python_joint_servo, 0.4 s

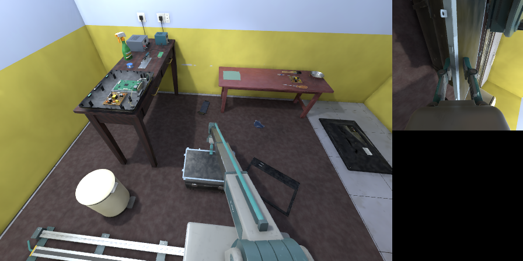R joints -8 61 300 285 6 -108 -83, 795 122 261, -73 0 -69, -69 0 73, 23. Torso joints 428. Base. Head 6 49. Camera 33 178 1415, 66 7 -75, 10 -100 0
arm.servo_j([-0.134, 1.072, 0.300, 0.285, 0.097, -1.878, -1.450])
arm.gripper.move(0.023)
torso.move(0.428)
base.move(0.000, 0.000, 0.000)
head.move(0.099, 0.852)

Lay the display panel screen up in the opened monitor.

arm.servo_j([-0.136, 1.096, 0.286, 0.269, 0.096, -1.872, -1.446])
arm.gripper.move(0.000)
